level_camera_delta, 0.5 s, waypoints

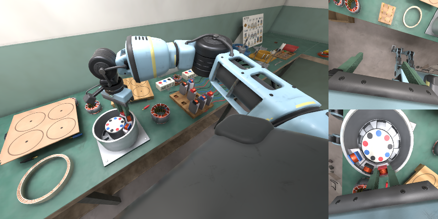R -174 356 308, -1 100 -1, -90 -1 44, 24. L -438 29 -212, 0 100 0, 81 0 59, 110. Base. Head -36 48. Camera 462, 0 74 67, 100 0 0

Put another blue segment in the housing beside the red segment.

R500500500501501499515 L500499500500500500500 B500500500
